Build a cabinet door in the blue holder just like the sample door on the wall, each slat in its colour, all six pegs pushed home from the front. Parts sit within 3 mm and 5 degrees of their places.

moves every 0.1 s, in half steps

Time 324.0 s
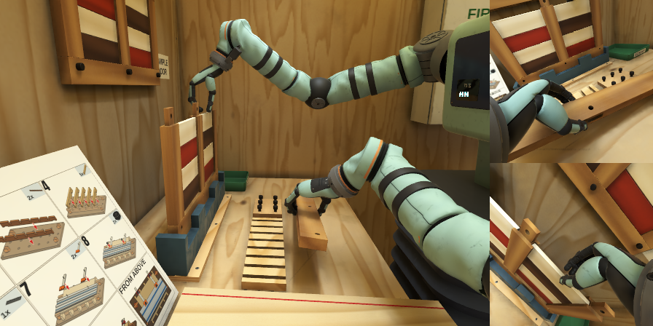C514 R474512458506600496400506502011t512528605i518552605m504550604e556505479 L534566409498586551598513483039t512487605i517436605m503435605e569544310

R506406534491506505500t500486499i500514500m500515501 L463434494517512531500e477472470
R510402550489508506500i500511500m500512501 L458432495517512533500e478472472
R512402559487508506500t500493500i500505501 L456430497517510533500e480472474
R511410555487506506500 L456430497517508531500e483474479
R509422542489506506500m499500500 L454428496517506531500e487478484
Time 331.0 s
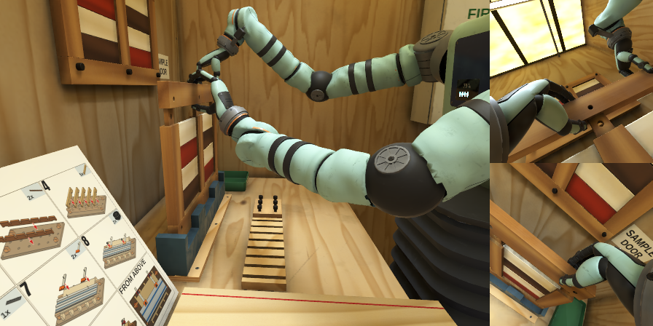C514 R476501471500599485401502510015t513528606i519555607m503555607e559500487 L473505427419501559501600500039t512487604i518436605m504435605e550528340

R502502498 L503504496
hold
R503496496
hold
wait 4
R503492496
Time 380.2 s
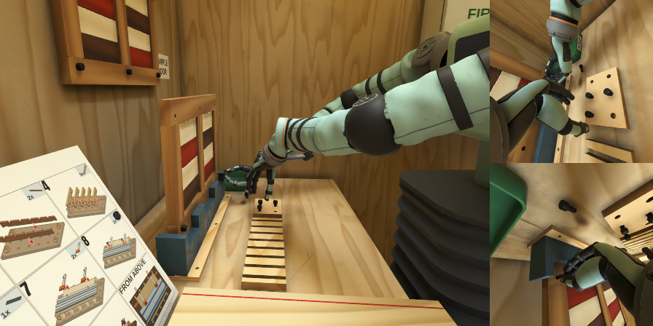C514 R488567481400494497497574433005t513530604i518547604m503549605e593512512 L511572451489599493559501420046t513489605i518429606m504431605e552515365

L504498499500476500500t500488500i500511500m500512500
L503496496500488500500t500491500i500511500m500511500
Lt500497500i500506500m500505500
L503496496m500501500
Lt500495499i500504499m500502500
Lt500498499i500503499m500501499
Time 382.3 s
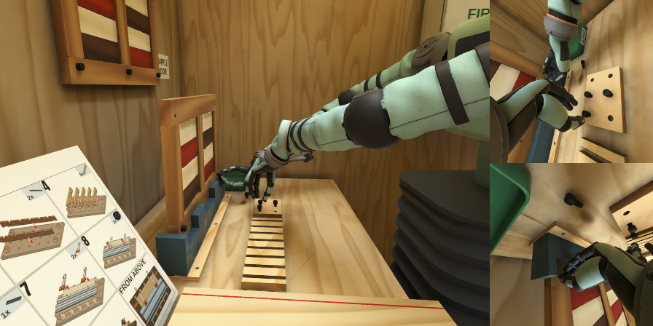C514 R485567480400492497496574433006t512530604i517548605m503549605e590513510 L511574451490599491565500424021t513478604i518444606m504444605e552513368

R494496497 L504526499e508494515
R494496497t500504499 L503524496e509498516
R496496499 L501518496e510502514
R496496499 L503510496
hold
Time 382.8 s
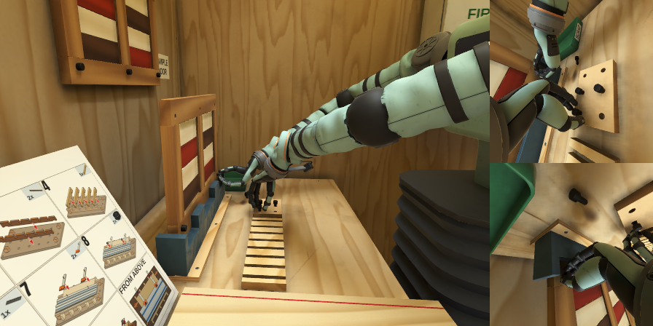C514 R483567481400492497496574433006t512530604i517548605m503549605e588513509 L512581451490599491565500424021t513478604i518444606m504444605e554512371

hold
hold
Rt500503500i500499500 Lt500496500i500506500m500504500
Rt500501500i500499500m500499500 Lt500495500m500505500
R503496496t500499500i500501500m500501500 Li500507499m500505500
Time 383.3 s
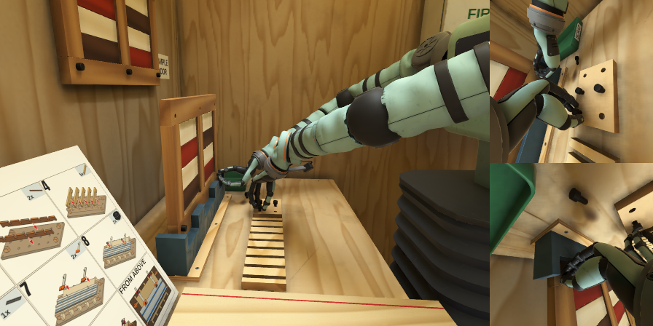C514 R483567481400492497496574433007t512529605i518548605m503550605e588512509 L512581451490599491565500424013t513474604i518449606m504448605e554512371

Rt500498500i500502500m500502500 Lt500496500m500505500
Rt500498500i500503500m500503500 Lt500496500i500502500
Rt500497500i500503500m500503500 Lt500498500i500502500m500501500
Rt500497500i500504500m500504500 Lt501494498i500505499m500501499
Rt500497500i500504500 Lt501493498i500505498m500502499
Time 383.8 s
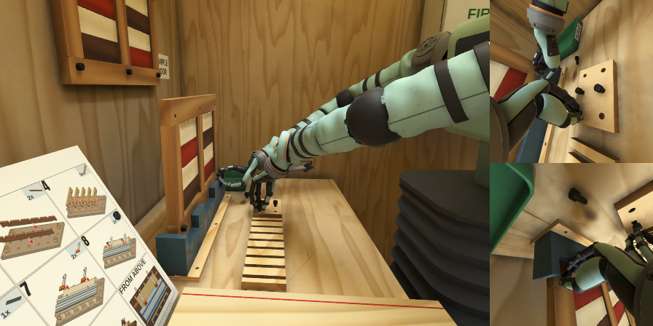C514 R483567480400492497496574433016t512525604i518553605m503554605e588513509 L512581451490599491565500424006t513470604i518453605m504450605e554512371

L500498498t500493497i500506498m500504498
Ri500502500 Lt500494498i500503499m500505498
R504496499 L503496496t499497499i500500501
R509496497
R515494496t501499500
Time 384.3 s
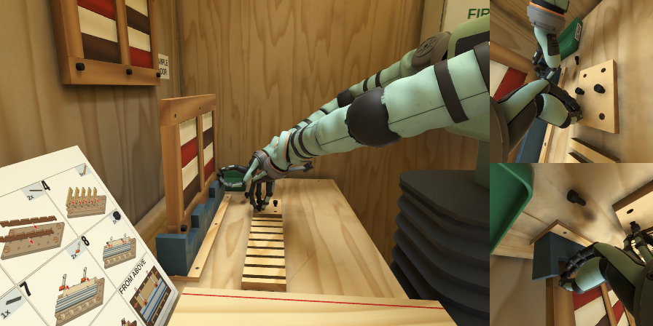C514 R484567480400492497496574433019t512524604i518555605m503555605e589513510 L511581451490599492565500424004t514470604i518455605m503451605e554512371

R519488497 Lm500504499
R516482501
R510476502
R502478502 Lt499498499i500500499
R496486501 Lt498498500m501503499
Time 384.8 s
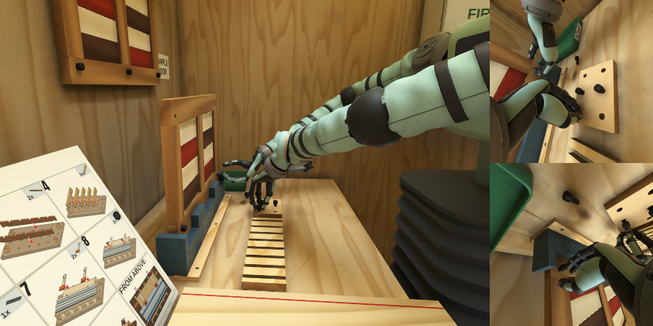C514 R486563481400492497496574433020t513523604i518555605m503555605e592510512 L511581451490599491565500424004t514470604i518455605m503451606e554512371

R492492499 Lm501503498
R490496498 Lt498497499m501504498
R492496499 Lt499496499
R496496497 Li500501500
R498496498500500500500i500501501
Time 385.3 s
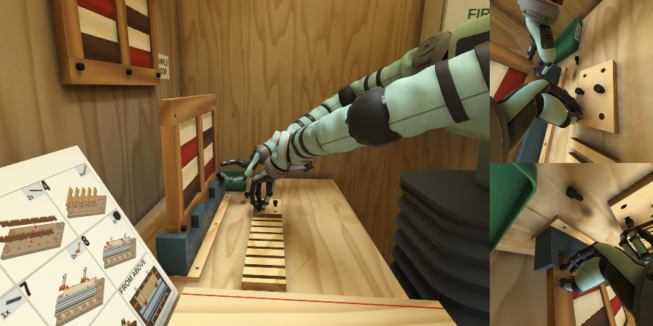C514 R484563481400492497496574433019t513523604i518555605m503555605e590509511 L512581451490599491565500424004t513470604i518455604m504451605e554512371

R502496498
R507496497
R513496496
R515496496
hold
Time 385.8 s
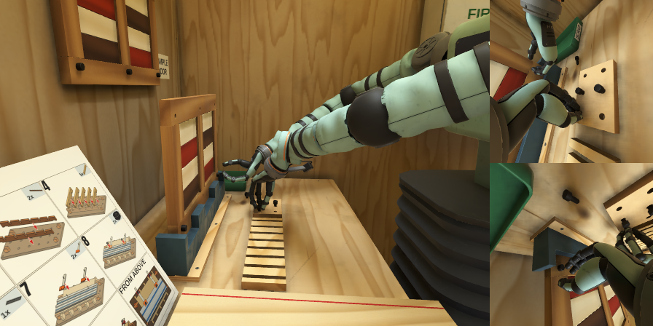C514 R486563481400492497496574433020t513523604i517556606m503555605e592510512 L511581451490599491565500424004t513470604i518455604m504451605e554512371

Lt498498499i500499500
hold
hold
L503480496t498496499
L500464498i499502500e483472495
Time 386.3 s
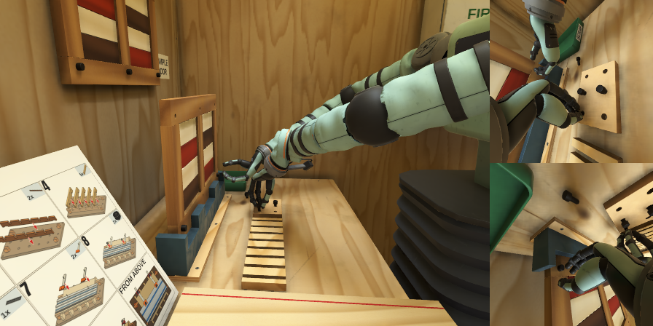C514 R486563481400492497496574433020t513523604i517556606m503555605e592510512 L511578451490599492565500424005t513471604i518454605m504451605e553512370

L500460500500506500500t499496499e484468499
L500464500498514500500t500495498i500503499
L498464502498522498500
R507498497 L496466501498530498500t500496499e487476496
R527496496498502500500 L494466499500536498500e485472495
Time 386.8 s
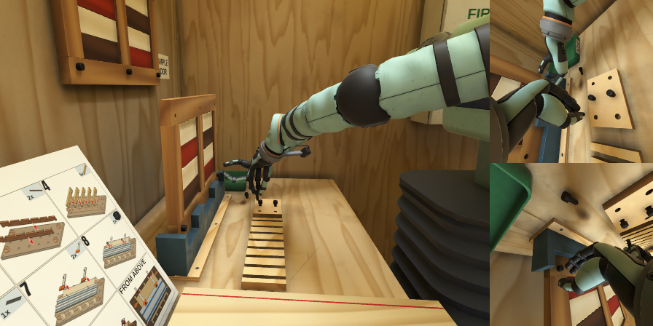C514 R487563481400492497496574433020t513523604i517556606m503555605e592510512 L510570452489599492549499413004t513471604i518457604m504451605e548504368

R545492496496504497500 L492468497500538500500t499494499m500505498
R540492493493512491500 L493468493502536502500t500493498
R526494492488522486500 L496472489504536503500e486490485
R517492493485526483500 L492476486504536503500t499494498m500504498e490492486
R514492490483528481500 L491480484503536505500t499496499
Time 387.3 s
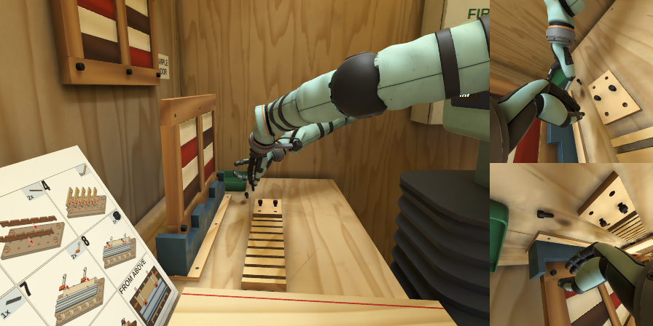C514 R495562480401505514493567427020t513523604i517556606m503555605e602514514 L507563451485599499516501401003t513470604i518457604m504451605e545500364

R512494488483528481500 L493484483505536509500i500499501
R514496488483528483500 L493486479506536511500
R514494488482528485500e511540482 L492488476508534514500t499496499m500504499
R514494488482528485500e508538479 L492492474508532515500t499498499m500503499
R515496486482528485500e501534480 L493494472507530519500i500499500
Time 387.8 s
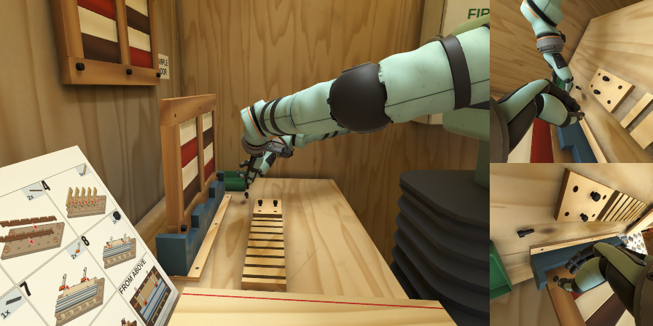C514 R499562479411526537482556419020t513523604i517556606m503555605e606524511 L504560446474596511483507402004t513470604i518456605m503451605e542504356

R513496484482528485500e495530479 L491496470508528524500t499499500m500502499
R511496484482528485500e493528479 L491502470506524525500t499499500
R511496484480528484500 L491502470506522527500m500503499
R513498484480528486500 L493504470503520531500t499498499m500502499
R513498484480528486500 L494506473503516533500
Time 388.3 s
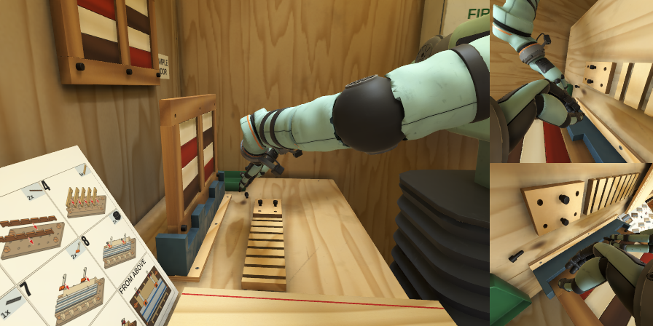C514 R503563475428546552467544416020t513523604i517556606m503555605e605531505 L500561439453585523461503408006t512471604i518455605m503451605e540509344

R513498484480526486500 L494508475501514533500
R511498484478526488500 L492508476498512534500t500497499i500501500
R511500484478526488500 L492508478498508536500t500494499i500502499m500503499
R511500484478526488500 L493508481496506536500t500493498i500503499
R511500482476526488500 L493508481494506535500t500494498
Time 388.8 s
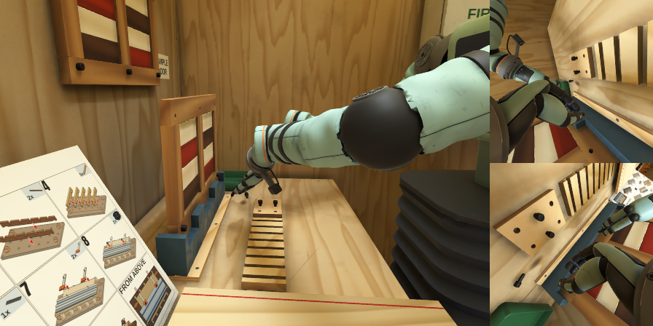C514 R506565471449565556451531418020t513523604i517556606m503555605e602536500 L497564433430566527454486412003t513469604i518457604m503451606e541512336

R511498482473524489500 L494508485494504535500t499496499i500501500
R511498484475524490500 L494508487492502535500t499498499i500499500
R511502484473524489500 L494506489490502535500t499499500
R509502483473522489500 L493506491490502537500t499500500i500498501
R509502483473520489500 L491506490488502536500
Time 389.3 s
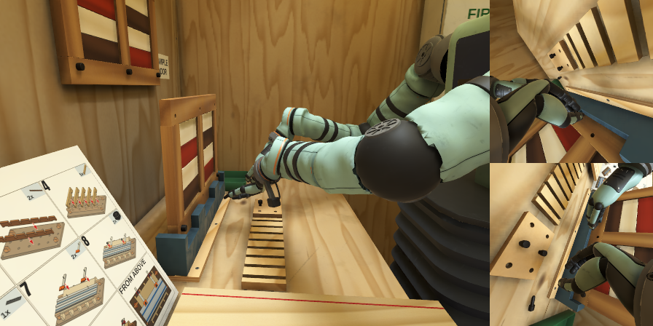C514 R509566467468583546436517425020t513523604i517556606m503555605e601539495 L494566430412541525459464416005t513471604i518456605m503451605e545521334

R509500485471520489500e496512485 L491504492488500534500
R511502486472520487500e498512486 L493506495488500534500m501502499
R508502487471518489500 L492504497486500534500
R506500487469518489500 L492502499484498534500
R506500487470518487500 L492504501484498534500t499499500i500499500
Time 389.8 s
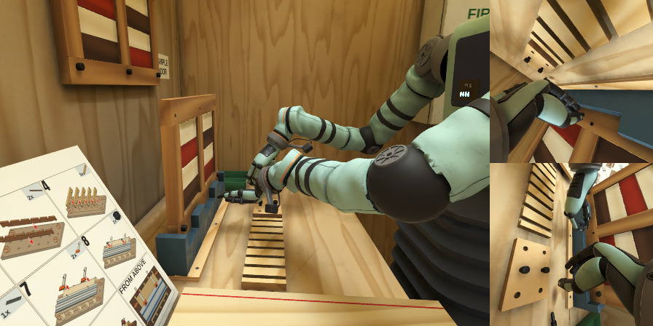C514 R512568463485596524424505435020t513523604i517556606m503555605e601542492 L491567430403514521475441423005t513471604i518456605m504451605e550528337

R506502489471516489500 L491502503482498533500
R506512491481512493500 L491500505482498532500t500499500
R505522493489506494500 L491500507483498530500m500501500
R503514494494502497500 L483500503486498522500
R503502496 L477498502492500513500
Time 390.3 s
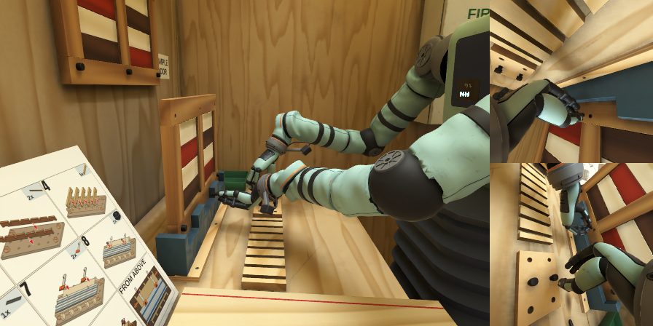C514 R512572461492599512420501440020t513523604i517556606m503555605e601543491 L486567431402492519492426433006t513472605i518455605m504451606e553531344

L486496502497500506500
hold
hold
hold
L497500495501500508500
L493504495502500514500
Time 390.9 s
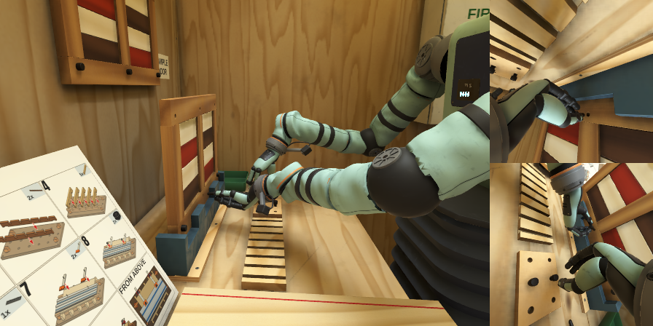C514 R513572461492599512420501440020t513523604i517556606m503555605e602543491 L484567432403489519495426433006t513472605i518455605m504451606e554531346

L492504497502502514500
L496504497500502510500
L501500496501500506500
hold
hold
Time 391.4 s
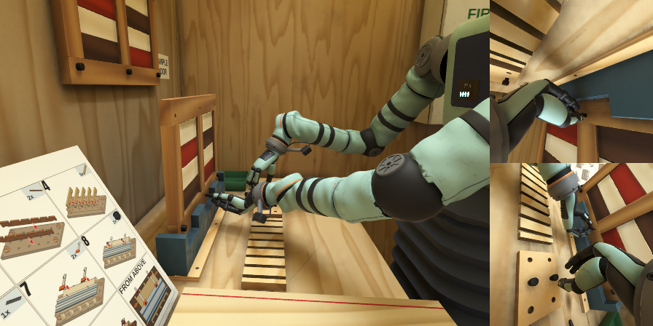C514 R513572461492599512420501440020t513523604i517556606m503555605e602543491 L483569431404481520501426433006t513472605i518455605m504451606e556533347

hold
L498496498
L496496499500498500500
L496496499
R502498498 L498496500
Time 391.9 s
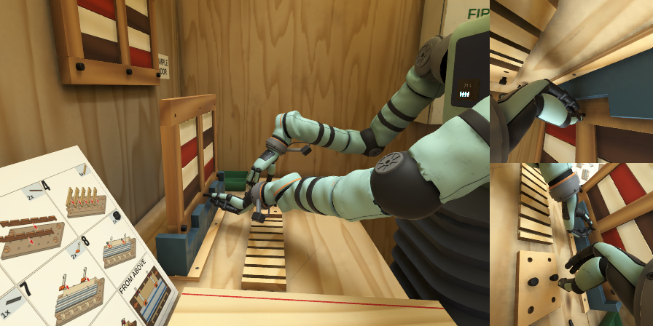C514 R513572461492599512420501440020t513523604i517556606m503555605e602543491 L482569431404481519502426433006t513472605i518455605m504451606e556533348

R502510498 L496496499
R500522498 L496496497
R500528498 L494498497
R503526496500500502500 L492498499
R503520496 L490496498
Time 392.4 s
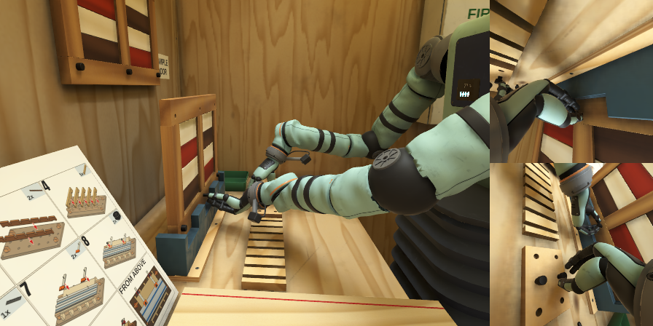C514 R512579461492599512420500440020t513523604i517556606m503555605e603545489 L480569432404481519502426433006t513472605i518455605m504451606e556532350

R502516498 L490496498
hold
L500496498
R500496498
hold
Rt500503500i500496500m500497500
Rt500505500i500494500m500495500 Lt500499500m500501500
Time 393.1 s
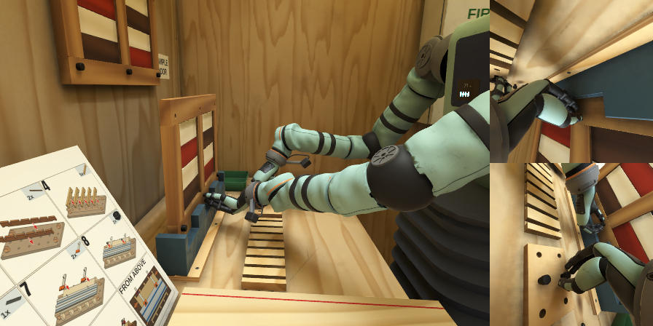C514 R512581461492599512420500440017t513524604i517554606m503554605e603546488 L478569432404481519502426433006t513472605i518455605m504451606e555531351

Ri500493500 Lt500501500m500499500
Rt500505500m500496500 Lt500502500i500498500m500498500
Rt500502499i500497499m500499500 Lt500503500i500497500m500498500
Rt500507498i500495498m500497499 Lt500503500i500496500m500497500
Ri500495498 Lt500504500i500491501m500495500
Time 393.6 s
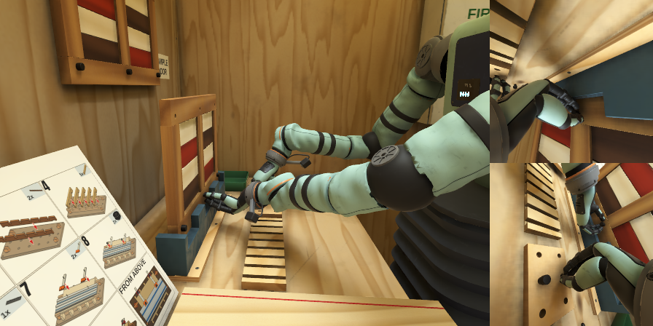C514 R512581461492599512420500440006t513530604i518547605m503550605e603546488 L479569432404481519502426433012t512475605i518453605m504448606e555531351

Rt500505499i500497499m500498499 Li500490501
Rt500504499 Li500489501
Li500489501
R500498500 Li500488501
Rm500497499 Li501488501m500500499
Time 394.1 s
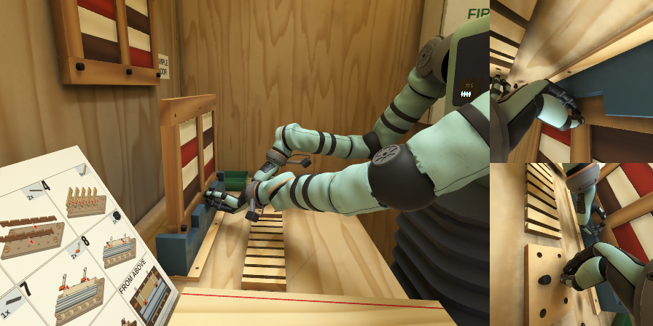C514 R513581461491599512420500440006t513530604i518547605m503550605e603546488 L479568431404481519502426433018t512477605i517449604m504444606e555531351

Rt500505499 Li501487501
L506500499i501487502
Ri500497499 L514500498i501486502
Rt500505498 L517494495500500500500i502488502
L515484492
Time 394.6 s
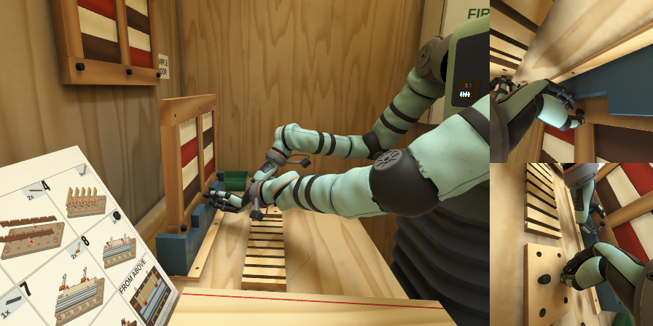C514 R512581461492599511420500440005t513530604i518546605m503550605e603546488 L481567431404481519501426433025t512477605i518436606m504444605e555532348

Rt500506498m501496498 L512474492i501497501
L505470493i499506500
L499478496i499509499
Rt500507498 L492490497i499508499
Rm500496499 L488496498
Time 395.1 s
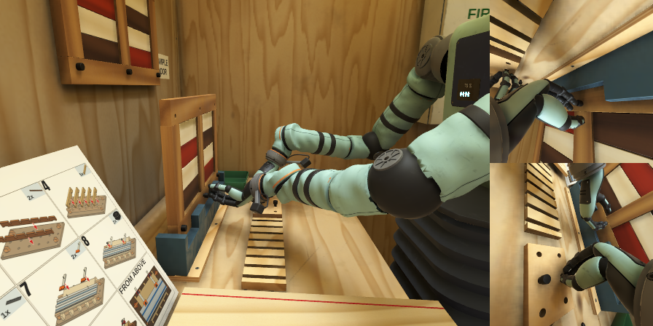C514 R512581461492599512420500440005t513530604i518546605m504549605e603546488 L481563430404481519501426433022t512478605i518442605m504444605e554531345

L490496500t500499500i500502500
L494496499
hold
L501496496
L505496497
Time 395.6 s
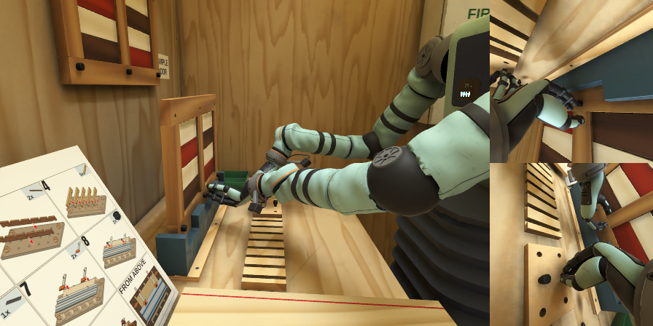C514 R512581461492599512420500440005t513530604i518546605m503549605e603546488 L480563431404481519501426433020t512477605i518444605m504444605e553530346

L511496496
L515496496
L513496498
L507496497
hold
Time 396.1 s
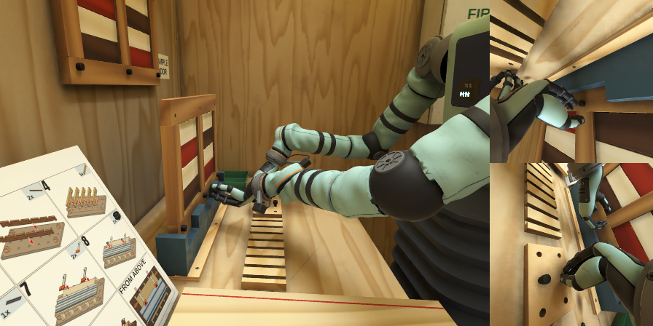C514 R512581461492599512420500440005t513530604i518546605m503549605e604546488 L482563430404481519501426433020t512477605i518444605m504444605e554531344

hold
R502480498t501507498m500495497e496500497 L521496495502502498500
R502464498 L536496492505502493500
R505462497501498504500 L528496489513506486500
R507464497502496511500 L514496488518510479500
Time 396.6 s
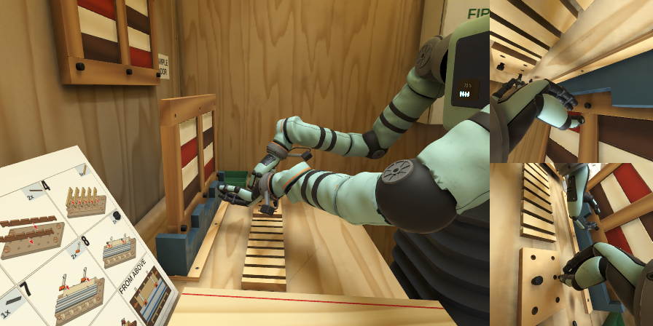C514 R513575461490599512420499440004t514530604i518546605m503549604e603545489 L487563429403486521495429430020t512477605i518444605m504444605e554533339

R506462499503494521500 L510494491521512473500
R508458501503492529500 L513492494521512471500
R509454508503490533500 L517490497519512471500
R506452511502490535500 L520488499518512468500
R502452513502492535500 L526488502516512468500
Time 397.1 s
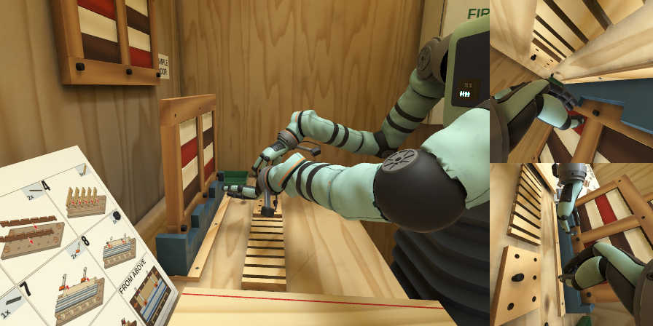C514 R513563463461591513429478433004t514530604i518546605m503548604e613545492 L492563429406510531468450419020t512477605i518444605m504444605e550528331

R499452516502492537500 L528490503514510468500
R499450520502492537500e532502505 L531488507510508465500
R496450522502492537500t498507498e528500505 L536486512508508463500
R494450523500494536500 L538488513506506463500
R492450525500496536500 L540488517504502462500
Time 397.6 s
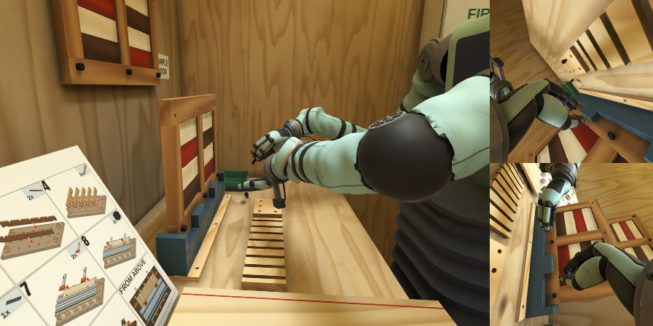C514 R511549469432572510445457429004t514530604i518546605m503549604e621545495 L502561432416537539450472418020t512477605i518444605m504444605e543518328

R489450527500496536500 L541488519502498462500
R485448526500498536500 L541488521500496464500
R484448524500500536500e502490513 L543490523498494463500
R482450521500500538500e498490512 L540490525498490465500
R480450521500502538500e494498501 L536492526497486467500
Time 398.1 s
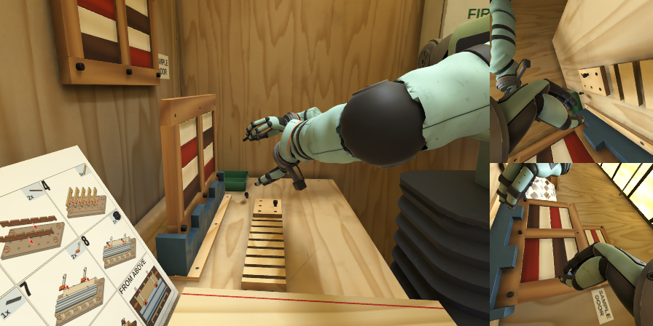C514 R505535476411545508463441428004t513530604i518546605m503549604e623541499 L513560439431564533449489414020t512477605i518444605m504444605e540511334

R480450521500504536500e485522471 L534496526496484467500
R477452514500504536500e472548438 L532496526496482467500
R476452508500506536500 L528498527495480469500e503488543
R473454504500508536500 L524500526495478471500
R474456500502508537500 L522500526495476471500
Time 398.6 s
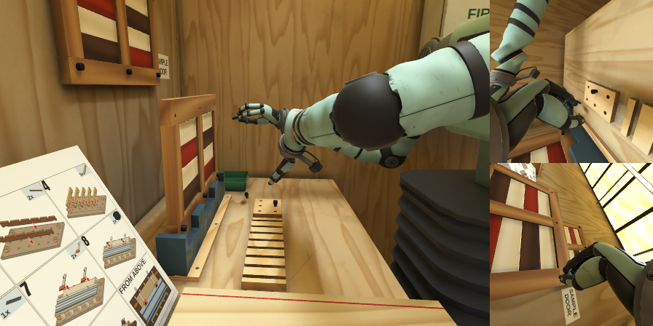C514 R498522480402513513482431430004t513530604i518546605m503549604e615551483 L521561446448584518465498406020t512477605i518444605m504444605e540508345

R473460493502510535500t499505498i499499500m501497499 L520504526496476473500
R471462489503510533500 L516506527496476475500
R469470489502508525500 L512508526496474475500
R471482491501504516500 L508508526498472475500
R483490493 L506510525498472477500
